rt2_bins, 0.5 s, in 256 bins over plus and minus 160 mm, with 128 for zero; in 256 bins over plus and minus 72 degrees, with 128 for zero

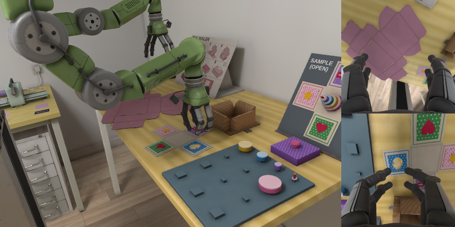R 488 -142 71, 0 0 -100, -5 100 0, 28, tips 19 -22 147, 18 22 146, -18 22 147, -18 -22 147. L 575 272 249, 0 0 -100, 31 -95 0, 126, tips 18 74 147, 18 -74 147, -18 -74 147, -18 74 147. Base. Camera 58 -827 476, 40 83 -39, 87 -48 -10

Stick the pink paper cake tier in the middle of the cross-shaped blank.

0 128 128 152 128 128 128 198 128 128 128 128 128 128 128 128 128 128 128 128 128 128 128 128 128 128 0 128 128 128 128 128 128 128 128 128 128 128 128 128 128 128
